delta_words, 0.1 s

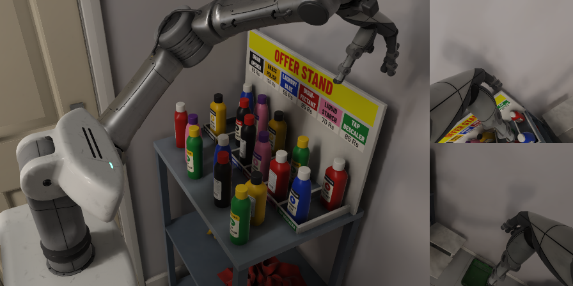R 388 391 165, 0 100 0, 89 0 45, 104, tips 9 -10 133, 25 112 135, 7 113 135, -11 113 131. L 297 341 722, -1 100 1, -90 0 -44, 104, tips 9 9 133, 26 -111 135, 7 -112 135, -11 -44 71. Base. Camera 826, 0 58 82, 100 0 0

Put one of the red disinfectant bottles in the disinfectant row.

R right 0 tipaway 0 L right 2 down 20 away 8 tipaway 2 cw 6 tipleft 1 close 17t502489500i500510500m500510500r500500500 B500500500
